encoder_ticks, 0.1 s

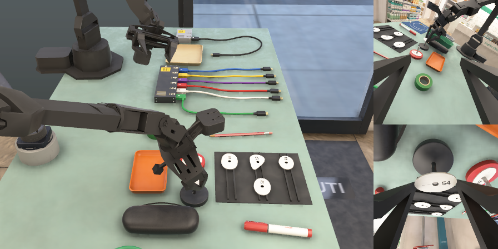R joints 45 12 111 -13 34 32, 397 -162 63, 37 21 -90, -40 92 5, 53. L joints 23 -5 143 108 61 63, 309 180 176, 16 -97 -18, -90 -22 37, 66. Camera 369 -737 647, 2 79 -61, 100 -3 -1
2565,2183,3309,1905,2430,2408,53,2311,1986,3670,3276,2738,2769,66

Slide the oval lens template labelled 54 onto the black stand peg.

2566,2186,3309,1901,2432,2410,51,2311,1986,3670,3276,2738,2769,66
